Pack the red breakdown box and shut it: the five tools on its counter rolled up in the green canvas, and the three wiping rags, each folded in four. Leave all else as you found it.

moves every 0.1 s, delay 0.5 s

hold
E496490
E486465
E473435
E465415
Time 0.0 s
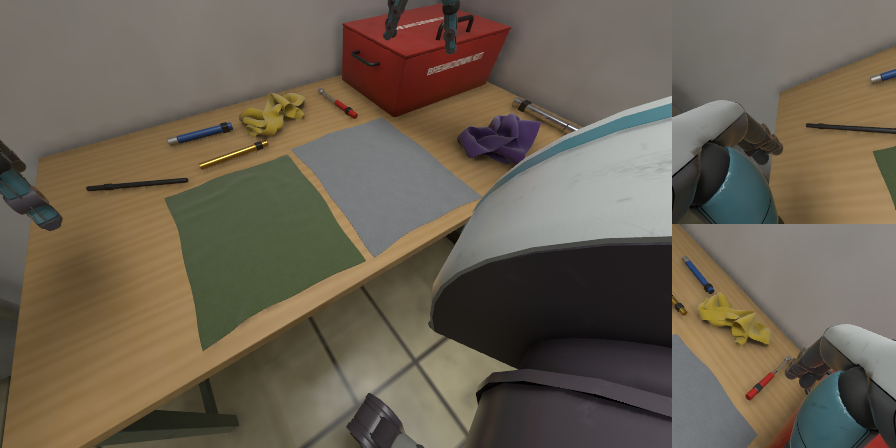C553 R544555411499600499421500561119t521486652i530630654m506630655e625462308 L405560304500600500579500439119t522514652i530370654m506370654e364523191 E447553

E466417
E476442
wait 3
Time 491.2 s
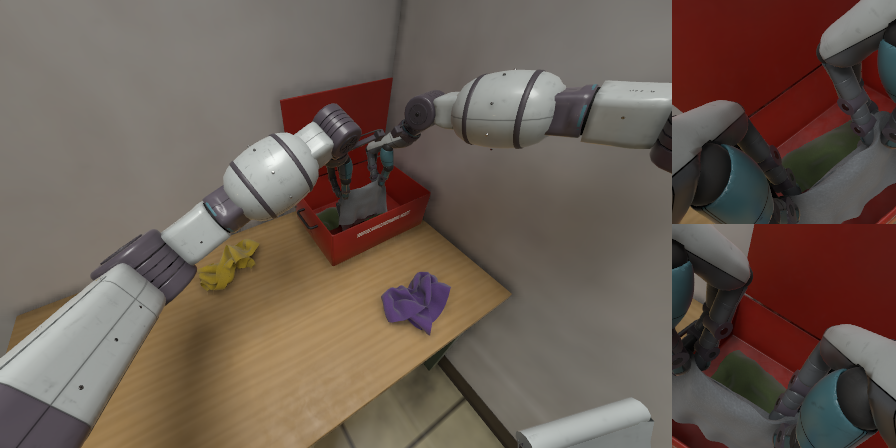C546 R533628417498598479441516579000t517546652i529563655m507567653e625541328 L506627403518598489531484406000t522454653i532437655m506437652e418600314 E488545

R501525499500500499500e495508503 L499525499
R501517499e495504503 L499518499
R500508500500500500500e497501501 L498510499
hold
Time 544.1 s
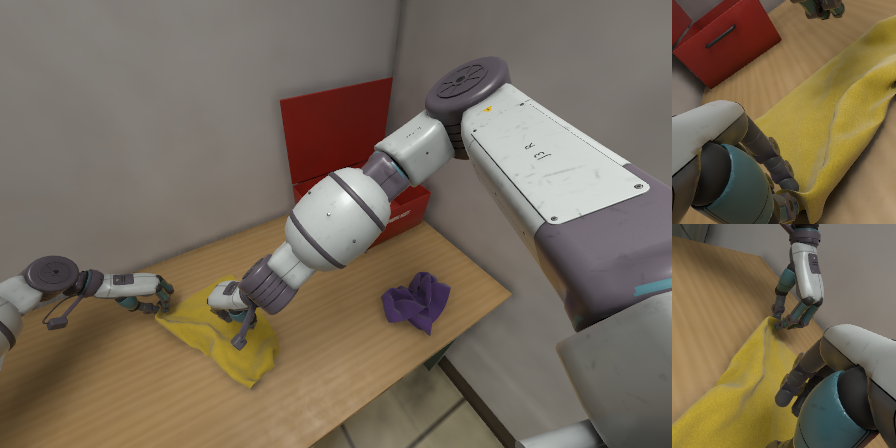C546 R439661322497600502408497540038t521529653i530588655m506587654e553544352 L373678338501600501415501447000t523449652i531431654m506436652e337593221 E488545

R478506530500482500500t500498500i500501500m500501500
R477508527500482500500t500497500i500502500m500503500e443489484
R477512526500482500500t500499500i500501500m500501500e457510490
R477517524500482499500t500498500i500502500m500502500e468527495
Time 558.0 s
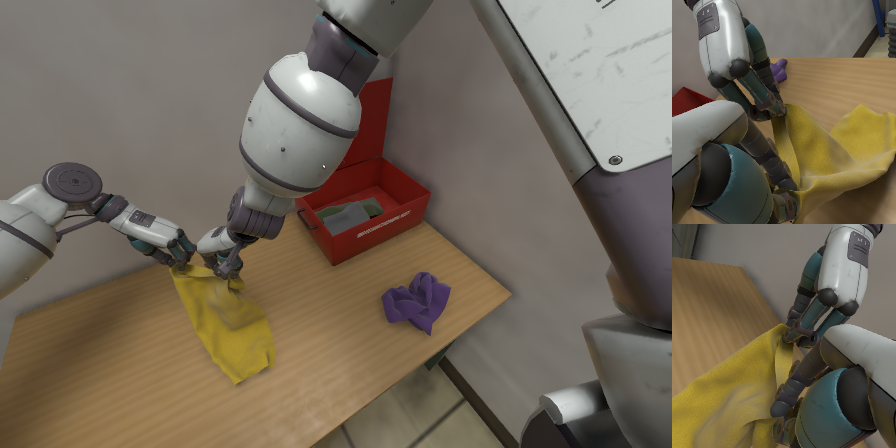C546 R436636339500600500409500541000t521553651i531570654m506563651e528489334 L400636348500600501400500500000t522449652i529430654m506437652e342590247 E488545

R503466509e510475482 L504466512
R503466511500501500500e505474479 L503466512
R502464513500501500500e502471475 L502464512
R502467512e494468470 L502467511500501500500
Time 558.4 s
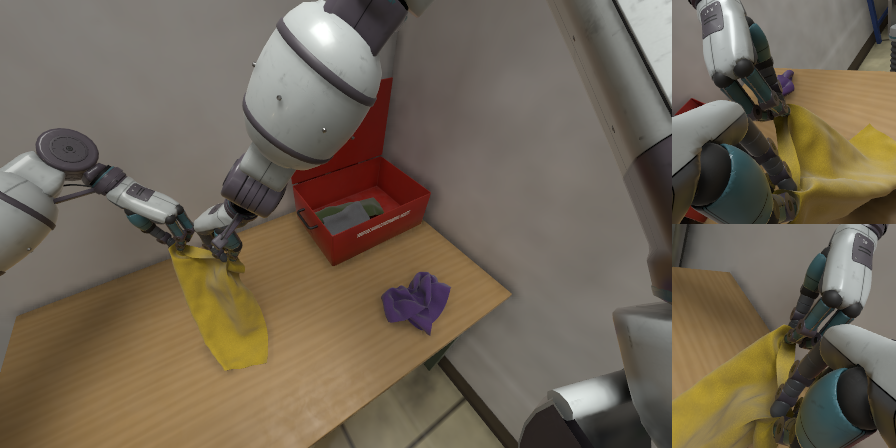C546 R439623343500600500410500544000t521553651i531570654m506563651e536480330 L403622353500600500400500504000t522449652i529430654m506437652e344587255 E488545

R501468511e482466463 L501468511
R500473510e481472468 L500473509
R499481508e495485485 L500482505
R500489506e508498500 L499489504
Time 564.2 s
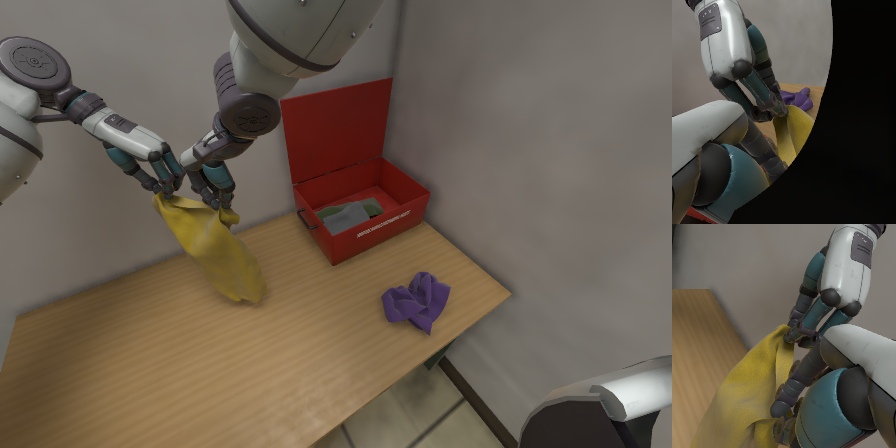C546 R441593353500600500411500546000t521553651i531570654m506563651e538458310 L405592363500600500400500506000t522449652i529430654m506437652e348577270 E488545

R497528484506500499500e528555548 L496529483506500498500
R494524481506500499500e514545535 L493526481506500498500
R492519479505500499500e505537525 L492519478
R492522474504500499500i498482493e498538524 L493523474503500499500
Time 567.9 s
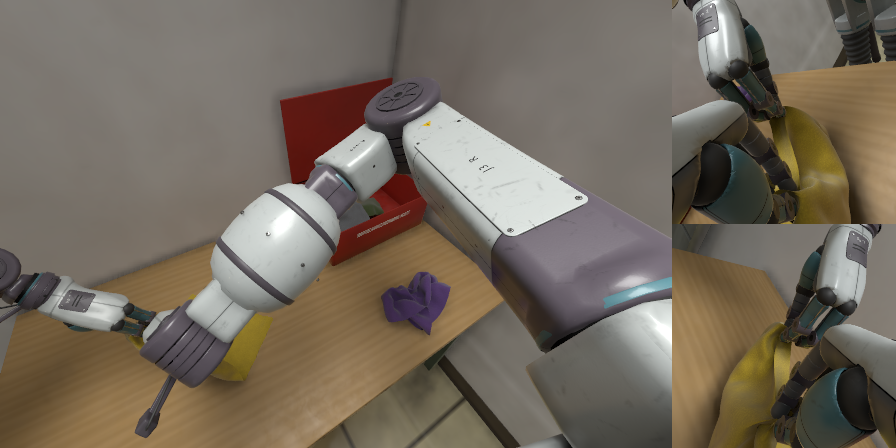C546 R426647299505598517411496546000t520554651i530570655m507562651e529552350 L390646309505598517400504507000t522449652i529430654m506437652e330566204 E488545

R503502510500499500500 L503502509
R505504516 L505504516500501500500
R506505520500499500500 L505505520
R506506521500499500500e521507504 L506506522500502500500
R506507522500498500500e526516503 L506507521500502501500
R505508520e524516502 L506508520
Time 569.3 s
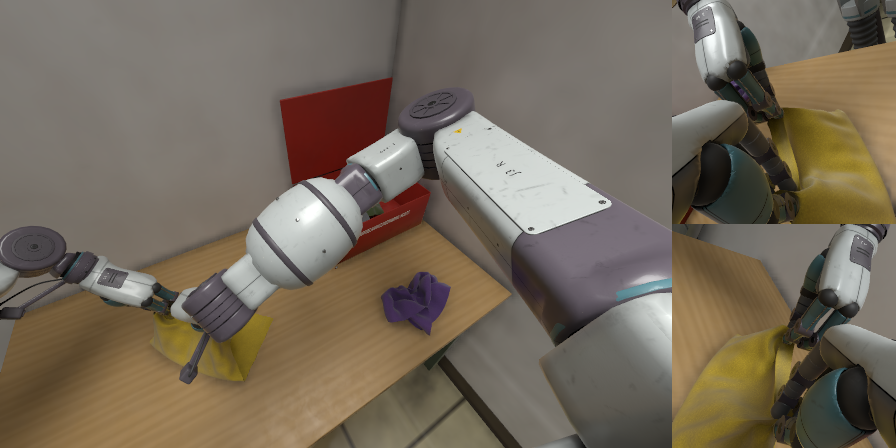C546 R430652315504598517410497543000t520554651i530570655m507562651e544556352 L394651325505598517401503510000t522449652i529430654m506437652e334584218 E488545

R504516515498498500500 L504517515498501501500
R504518514498498500500 L504518514499501501500
R504518513498498501500 L504518513499502501500
R504519512498499501500 L503519511498502501500e508509517
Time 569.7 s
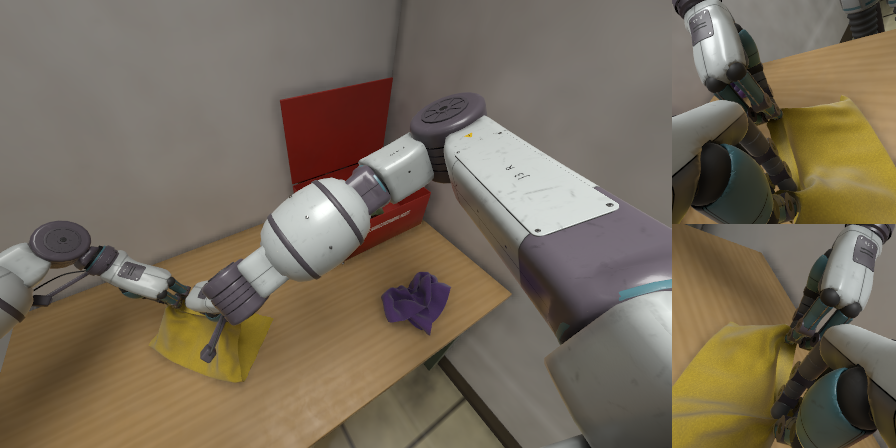C546 R432658322504599515409498541000t520554651i530570655m507562651e549558352 L396657332504599515401502512000t522449652i529430654m506437652e337591226 E488545

R503518510497499501500 L503519511498502501500
R502516509498499501500 L502516509498501501500
R502513506498499501500 L502513506498501501500
R501507503499499500500 L501506503
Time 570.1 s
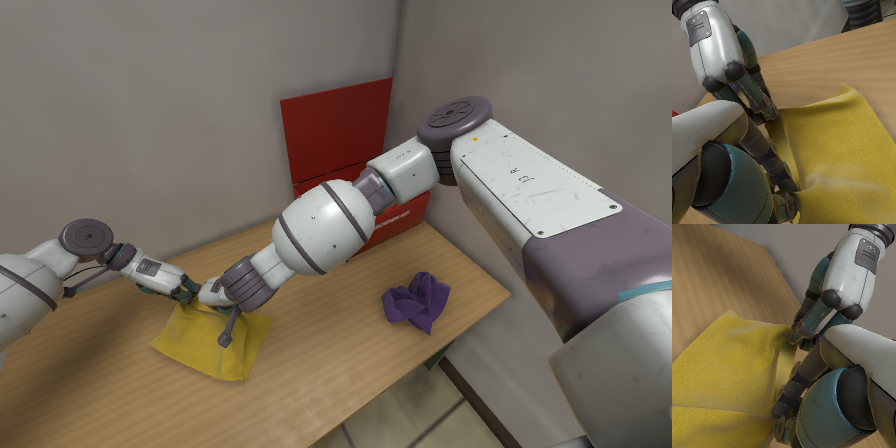C546 R434664328504599512408499539000t520554651i530570655m507562651e553560352 L398663338504599512401502514000t522449652i529430654m506437652e341597234 E488545

hold
hold
hold
hold
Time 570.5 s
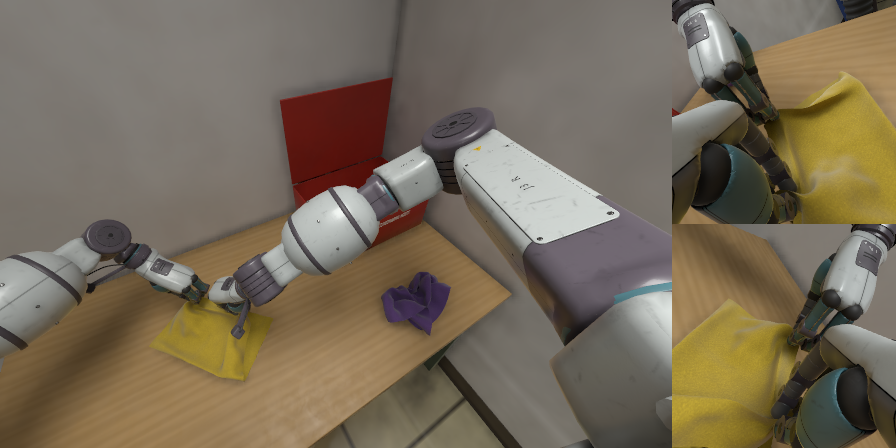C546 R435671331502600509407499537000t520554651i530570654m507562651e556564351 L399671342503600509401502516000t522449652i529430654m506437652e345601240 E488545

hold
R499500501501500503500 L498501501501500503500
R497500501502500506500e510512498 L497501501503499506500
R496501501504499509500 L496501501504499510500
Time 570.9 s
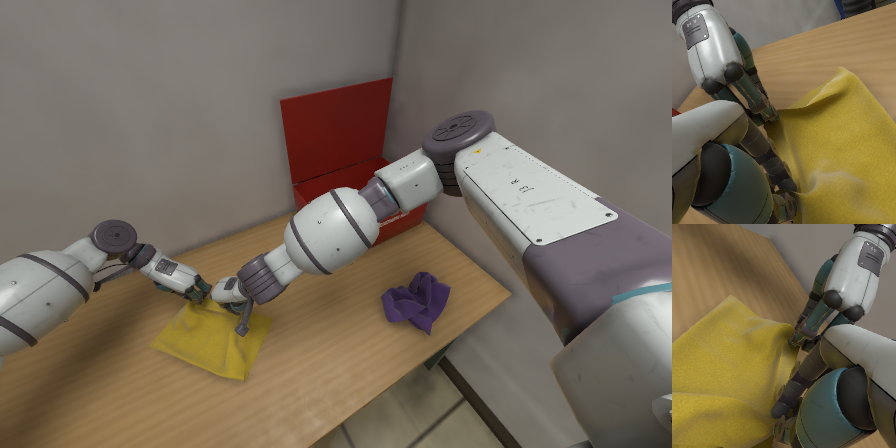C546 R435673332502600508407499536000t520554651i530570654m507562651e556565351 L399672343502600508401501517000t522449652i529430654m506437652e346602241 E488545

R494499502505499511500 L495501502505499512500
R495501502505499512500 L494502503505498514500
R494501502505499513500 L494502503505498514500
R494502502505498513500 L494502503505498514500
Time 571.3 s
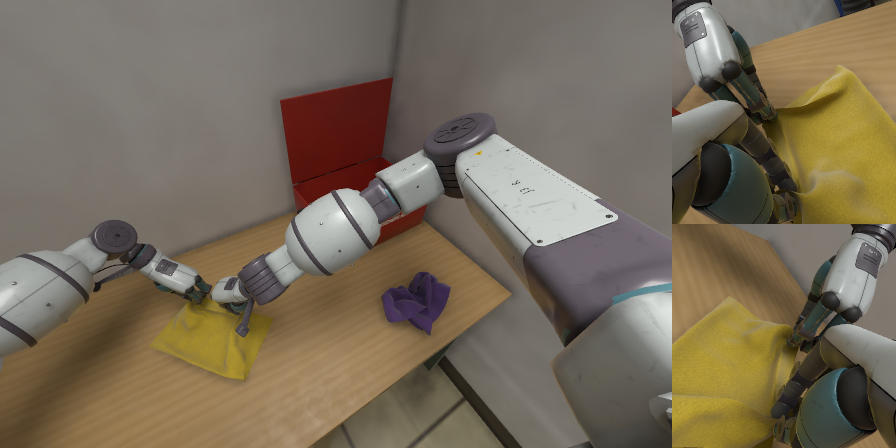C546 R435673333500600509407497537000t520554651i530570654m507562651e557565351 L399673343500600509401498517000t522449652i529430654m506437652e346602241 E488545

R494501502505498513500 L494502502505498513500
R495501502504499511500 L495502502505498511500
R496501501503499509500 L496501502504499508500
R497501501502500506500 L498501501502500505500
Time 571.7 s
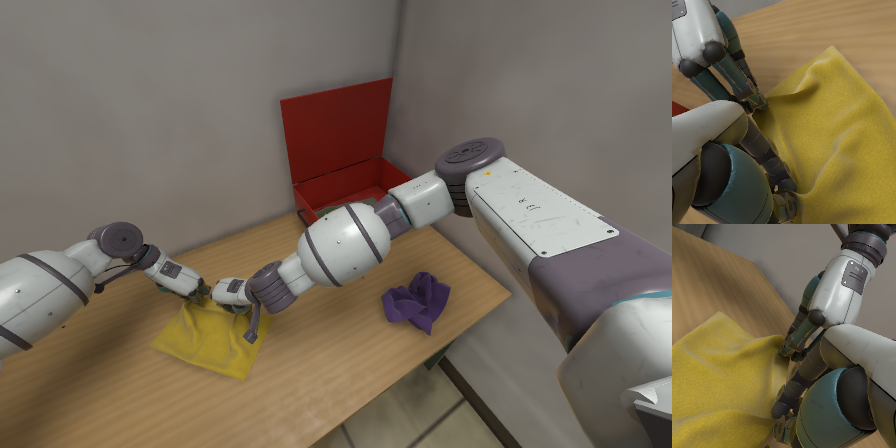C546 R432673334486598515408481535000t520554651i530570654m507562651e564575349 L396673344483597516403481513000t522449652i529430654m506437652e344600240 E488545

hold
L500500500
hold
hold
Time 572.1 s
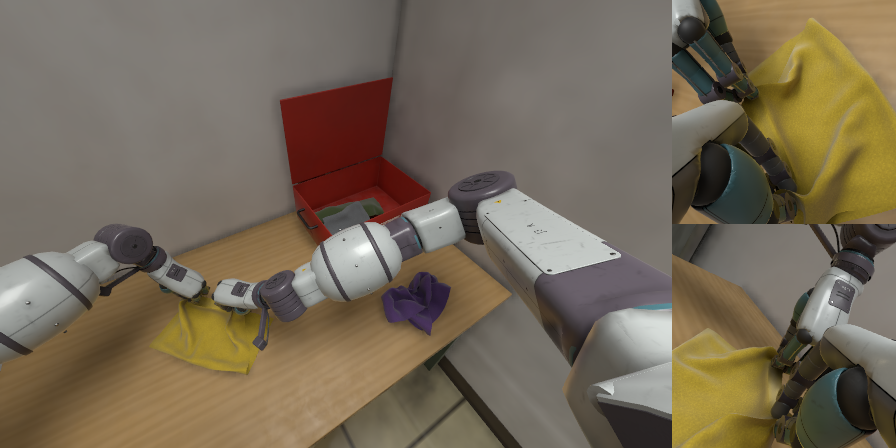C546 R429673334471593520412465532000t520554651i530570654m507562651e572589343 L393674345467592521407464509000t522449652i529430654m506437652e343599240 E488545

R501500500501500501500 L501503500
Re502500499 L502506501499500500500
R502501499501499502500 L504510502498500501500
L505511504497500501500
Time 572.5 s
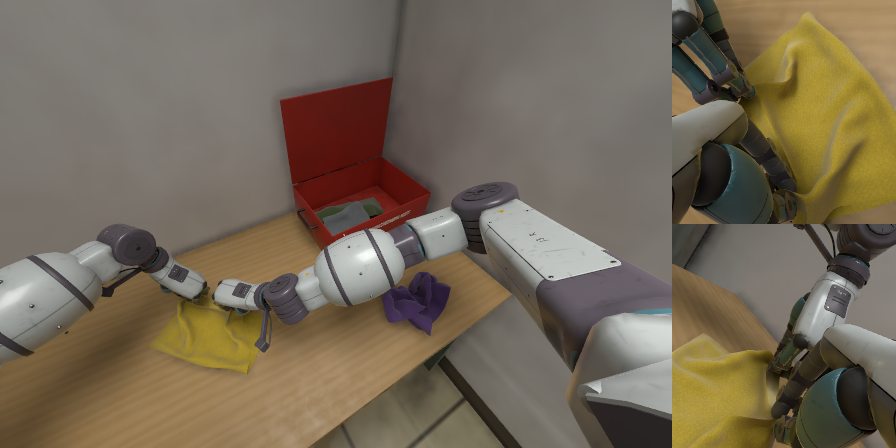C546 R428673335467592521413462531000t520554651i530570654m507562651e575593341 L392674346464591523408461509000t522449652i529430654m506437652e344598240 E488545

R503502499500500501500 L506513503497500500500
R503500499 L507512503496500499500
R506500499499500498500 L507511502496500496500
R506500498498500496500 L509510501495501494500
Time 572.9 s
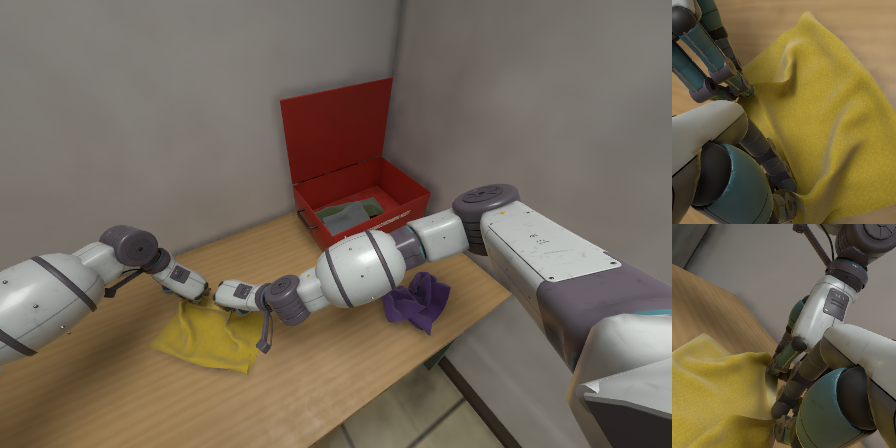C546 R428673335466591522413461531000t520554651i530570654m507562651e576594341 L393676346464591522408462509000t522449652i529430654m506437652e344599240 E488545

R507499498498501494500 L508508500495501491500
R507500497497501493500 L507506499495501490500
R506500498497501493500 L506503499496501491500
R505500499498500494500 L505501499497500493500
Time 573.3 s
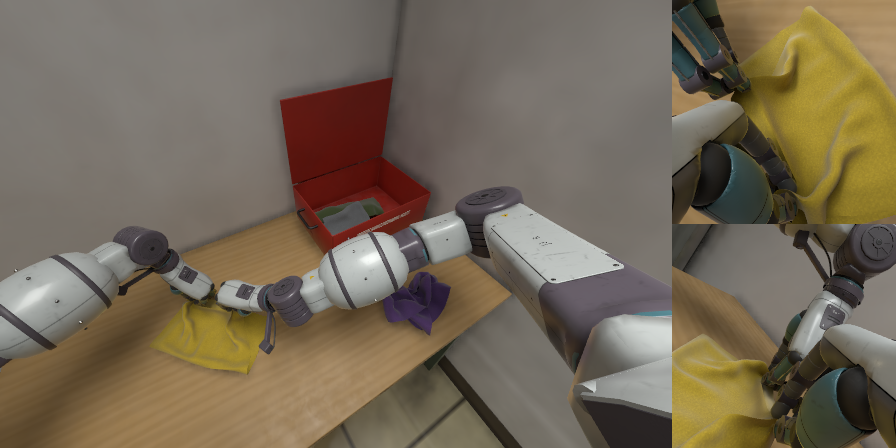C546 R429674335465591522414459530000t520554651i530570654m507562651e577595340 L395680347464592517408462511000t522449652i529430654m506437652e347602244 E488545

L503500500498500496500
R502500500
L500500500
hold
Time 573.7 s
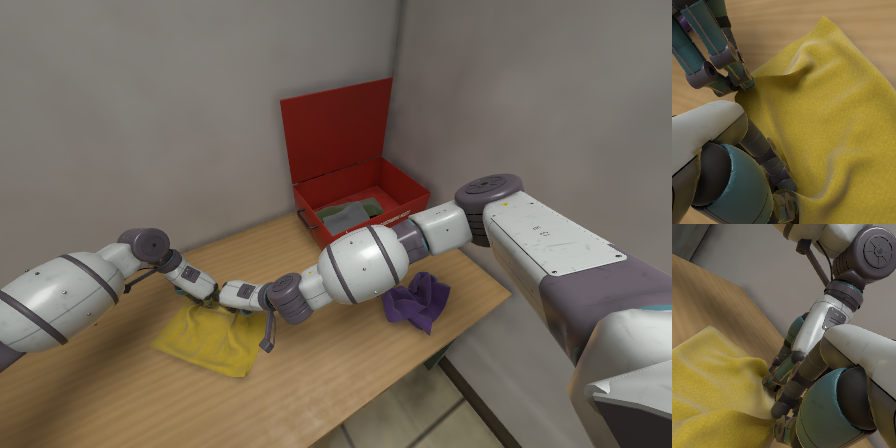C546 R433674334473594520411467532000t520554651i530570654m507562651e576590342 L399684346476596511404475514000t522449652i529430654m506437652e349605246 E488545

hold
hold
hold
hold
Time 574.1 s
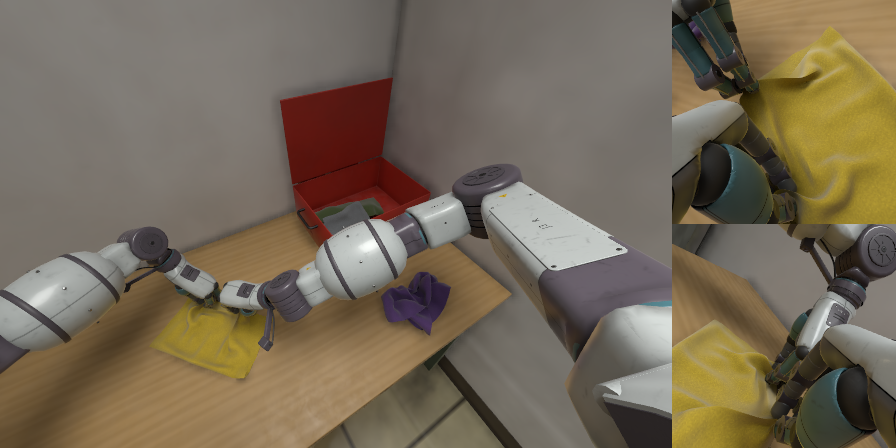C546 R434674333476595518410471533000t520554651i530570654m507562651e574586344 L400684346481598509403480515000t522449652i529430654m506437652e350606247 E488545

L500500499
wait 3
L499502501498500495500
L498503501496500491500
L497504501495500488500
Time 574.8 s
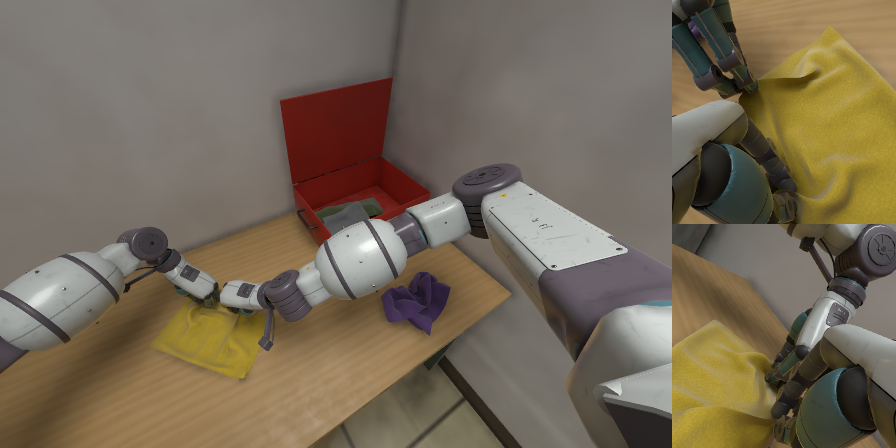C546 R434674333476595518410471533000t520554651i530570654m507562651e574585344 L400684346481598509403480515000t522449652i529430654m506437652e350606247 E488545

L497503501496501488500
L497503501496501488500
L498504501496500489500t503476490
L498503501t502483493i500515494m500502499
L498503501499500498500t500496499i500506498m500497501
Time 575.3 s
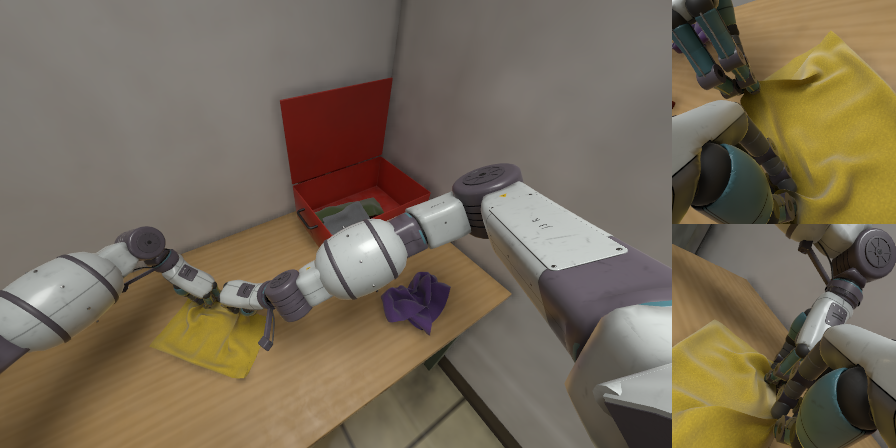C546 R434674333476595519410471533000t520554651i530570654m507562651e574585344 L400684346487599506402486516000t522449652i529430654m506437652e350607248 E488545

L497502500t499507501i500498500m500492502
L497502500t499506502i500499500
L497502501t499511501i500496500m500491501e498497502
L497502501t500509502i500497501m500497501
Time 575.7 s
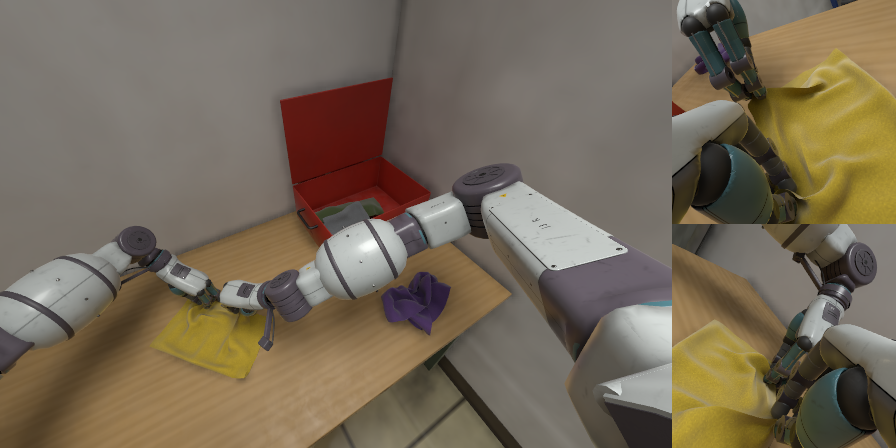C546 R434674333476595519410471533000t520554651i530570654m507562651e574585344 L399685346503600501401503517000t522449652i529430654m506437652e353610249 E488545

L497502501t500513501i500495500m500496500
L497502501t500511502i500498500m500499500
L496503501t500514502i500495500m500496500
L496503501i500498500m500498500
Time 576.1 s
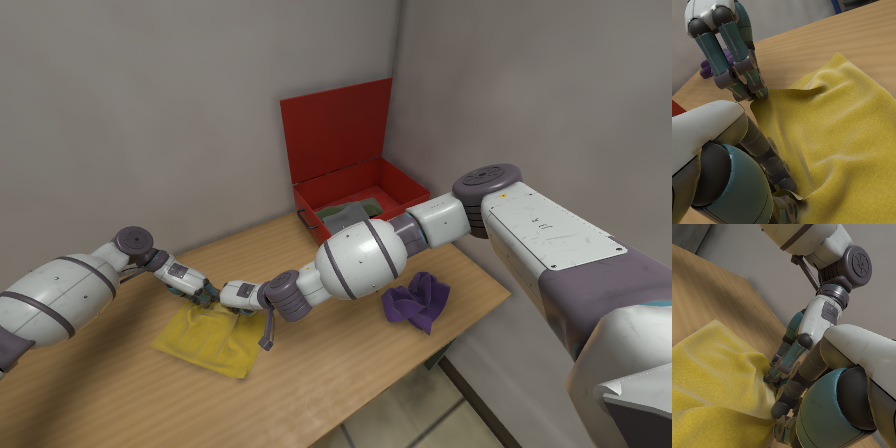C546 R434674333476595518410471533000t520554651i530570654m507562651e574586344 L398685346505600500402505517001t522451652i529429654m506430654e353610250 E488545

L496503501t500514501i500496500m500496500
L496503501t500511501i500499500m500498500
Lt501513501i500496500m500495500
L496503501t501509501m500497500
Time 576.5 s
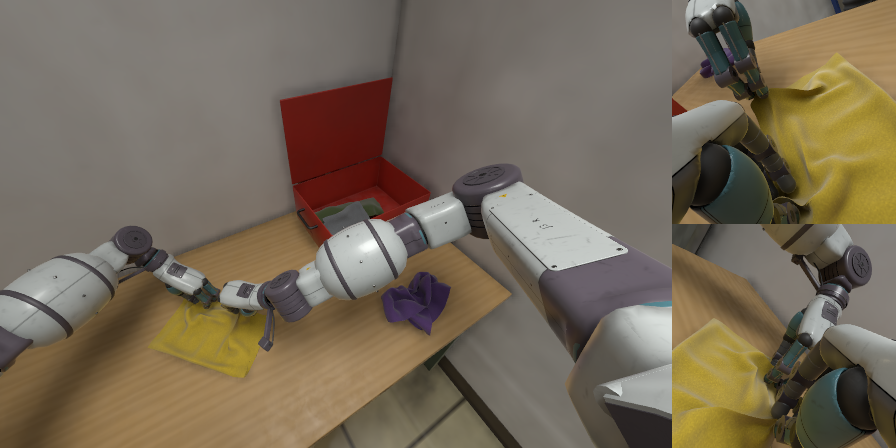C546 R434674333476595519410471533000t520554651i530570654m507562651e574585344 L398685347505600500402505517013t521458652i530425655m506425654e352609250 E488545

L496503501500500501500t501511501i500495500m500496500
L496503501t501509501i500497500
L497503500t501510500i500496500m500496500
L496503501
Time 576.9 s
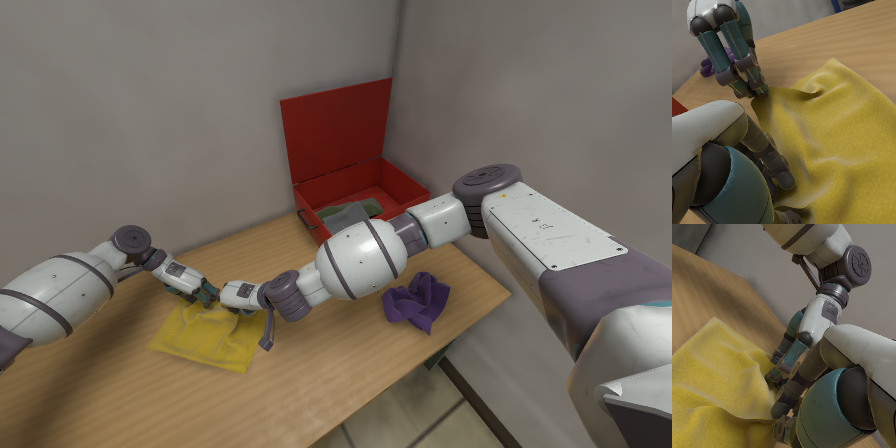C546 R434674333476595518410471533000t520554651i530570654m507562651e574585344 L397685347505600500402505517025t521466653i530421655m506421654e352609250 E488545

L496503501t501508500i500496500m500496500
L496503501i500496500m500496500
Lt501506501i500496500m500496500
L497503501t501507501i500496500m500496500
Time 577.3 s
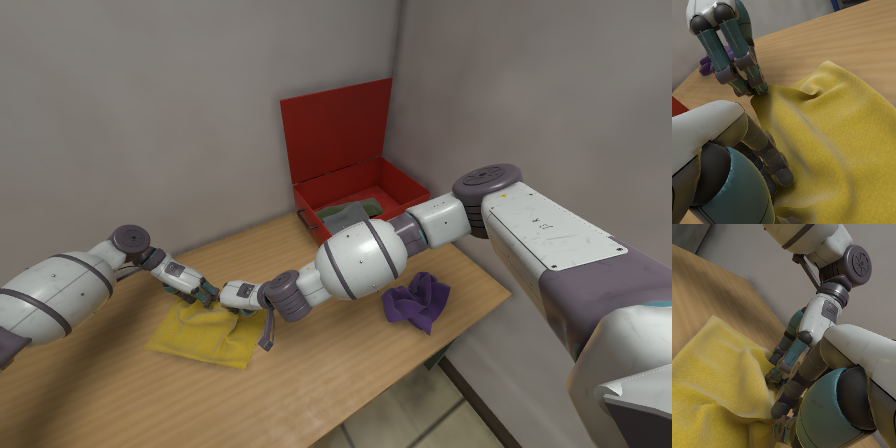C546 R434674333476595518410471533000t520554651i530570654m507562651e574585344 L396685347504600500401504517035t521472653i530416655m506417654e352608250 E488545

L496503501
Lm500498500
Lt501504500
L498503500
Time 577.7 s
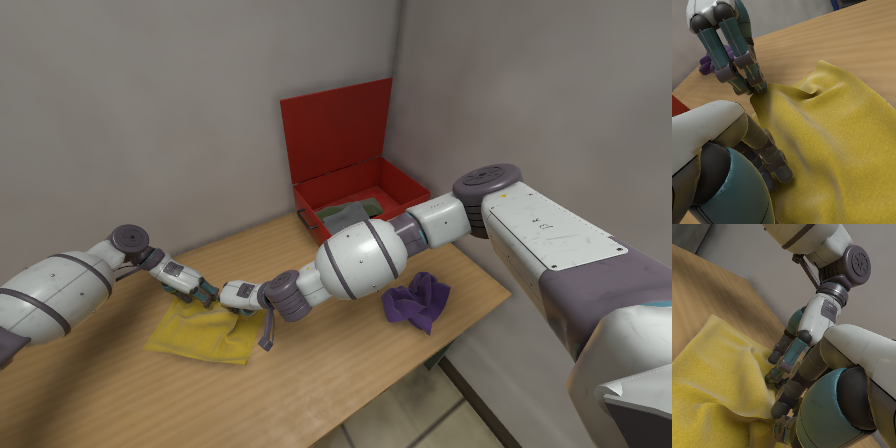C546 R434674333476595519410471533000t520554651i530570654m507562651e574585344 L395685348504600500401504517044t521477653i530412655m506412654e352608250 E488545

Lt500503501
L498503500t500498501i500502500m500501500
Lt500492499i500505499m500503499
R499500501499500498500 L498503500499500498500t501487498i500509499m500505499
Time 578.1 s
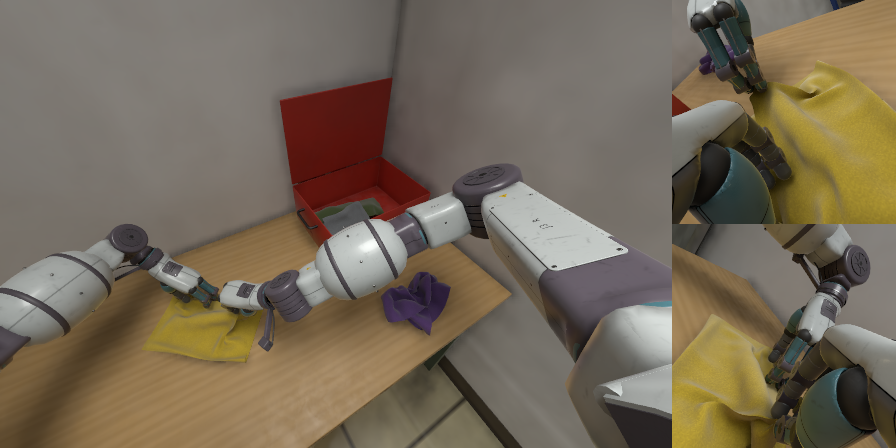C546 R434674333476595519410471533000t520554651i530570654m507562651e574585344 L394685348504600500401503517051t522479653i530408655m506408654e352608251 E488545

R499501503498499496500e490483507 L497502500499500494500t501487498i500508499m500505499
R499501505497498495500 L496501501498500491500t500502501i500496501m500498501
R499501504497498494500 L495500500498499490500t499508502m500497501
R500502504497498493500 L496500500498499490500i500494501
R500501504498498493500 L495501499498500490500t499509501
R500502504497498493500 L495502500499500491500t500501501i500501500
